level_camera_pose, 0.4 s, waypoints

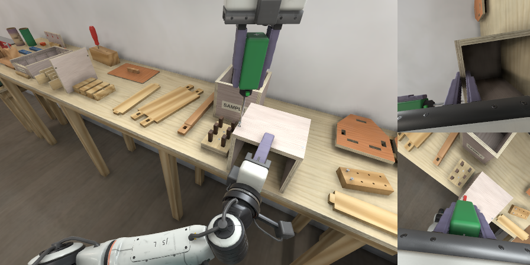R 110 204 390, 0 100 1, 100 0 0, 42. L 174 345 339, 49 0 87, 0 100 0, 12. Base. Head 0 43. Camera 497, 0 68 73, 100 0 0
R527551348500600501600500500042 L543586335549500587500600500012 B500500500 E500500

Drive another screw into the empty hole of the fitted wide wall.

R527553348500600500600500500032 L543588335549502587499600498000 E501500
